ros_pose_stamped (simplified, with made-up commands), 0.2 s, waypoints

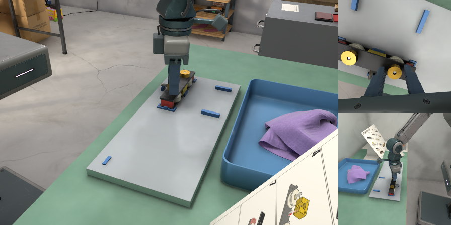R 541 235 59, 0 0 -100, 55 -83 0, 34. Camera 844 -314 394, -41 73 -55, 86 51 3
pose: {position: {x: 0.5407, y: 0.2350, z: 0.0590}, orientation: {x: -0.958, y: -0.288, z: 0.000, w: 0.001}}
gripper: {position: 0.0339}

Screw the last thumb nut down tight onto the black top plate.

pose: {position: {x: 0.5411, y: 0.2347, z: 0.0586}, orientation: {x: -0.957, y: -0.290, z: 0.000, w: 0.000}}
